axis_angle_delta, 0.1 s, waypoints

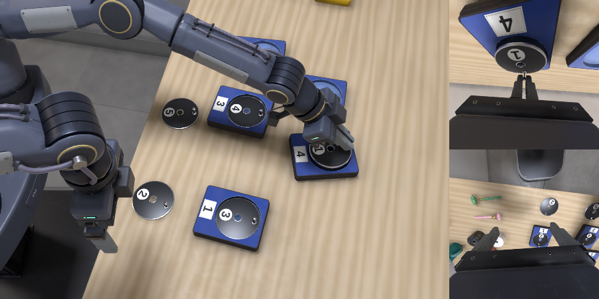R 401 -194 238, 0 0 -100, 0 100 0, 110. L 821 37 61, 66 -14 -74, 21 98 0, 6. Camera 589 -470 887, -3 51 -86, 100 1 -2

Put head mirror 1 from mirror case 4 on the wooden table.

right position: 0.0 0.0 0.0; rotation: -0.40 -0.92 0.00 0.1
left position: -2.0 0.0 2.2; rotation: 0.56 0.59 -0.58 0.5; gripper: 0.0
